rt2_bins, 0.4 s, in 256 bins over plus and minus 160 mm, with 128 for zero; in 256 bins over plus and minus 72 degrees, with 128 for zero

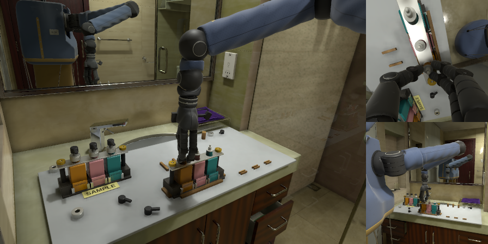R 697 -260 947, 0 2 -100, -88 48 1, 13, tips 0 -19 176, 15 18 178, -15 16 178. Base. Camera 192 242 1348, 67 -65 -37, -68 -73 6

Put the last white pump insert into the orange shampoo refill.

0 128 129 128 128 128 128 227 128 123 129 128 133 129 128 133 129 128 128 128
